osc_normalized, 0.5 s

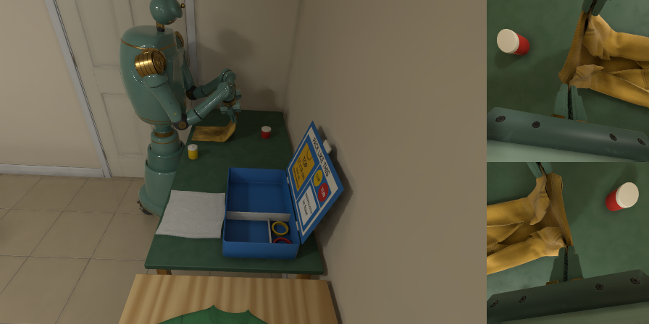R 444 -78 899, 23 20 -95, 97 -5 22, 3. L 444 54 900, 23 -20 -95, -97 -5 -23, 4. Base. Camera 473 -1424 1597, 2 80 -59, 100 1 5

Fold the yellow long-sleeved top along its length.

[-0.184, 0.001, 0.066, 0.000, -0.128, -0.031, 1.00, -0.189, 0.003, 0.066, -0.009, -0.113, 0.017, 0.90, 0.000, 0.000, 0.000]
